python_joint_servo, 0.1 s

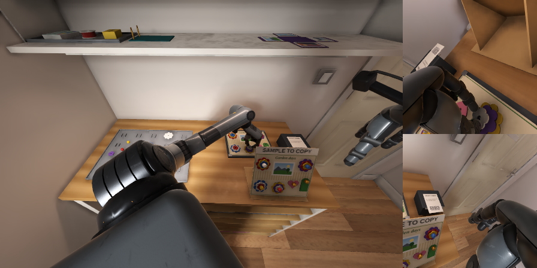R joints 95 50 -57 102 -108 96 -111, 504 13 390, 0 0 -100, 100 0 0, 96, tips 17 -13 122, 29 106 123, 6 107 125, -18 107 121. L joints 23 35 -5 85 63 -76 -48, 619 305 48, 6 1 -100, -56 83 -2, 2, tips 17 -33 123, 25 -60 124, 6 -44 68, -13 -41 60. Torso joints 686. Base. Head 54 44. Camera 98 66 624, 42 58 -70, 81 -59 0
right.servo_j([1.664, 0.870, -0.992, 1.776, -1.879, 1.676, -1.935])
right.gripper.move(0.096)
right.move_thumb(0.017, -0.013, 0.122)
right.move_index(0.029, 0.106, 0.123)
right.move_middle(0.006, 0.107, 0.125)
right.move_ring(-0.018, 0.107, 0.121)
left.servo_j([0.404, 0.611, -0.094, 1.476, 1.103, -1.329, -0.842])
left.gripper.move(0.002)
left.move_thumb(0.017, -0.033, 0.123)
left.move_index(0.025, -0.060, 0.124)
left.move_middle(0.006, -0.044, 0.068)
left.move_ring(-0.013, -0.041, 0.060)
torso.move(0.686)
base.move(0.000, 0.000, 0.000)
head.move(0.940, 0.776)

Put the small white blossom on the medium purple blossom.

left.servo_j([0.400, 0.608, -0.095, 1.473, 1.103, -1.324, -0.847])
left.gripper.move(0.001)
left.move_thumb(0.017, -0.034, 0.122)
left.move_index(0.025, -0.059, 0.124)
left.move_ring(-0.014, -0.042, 0.060)
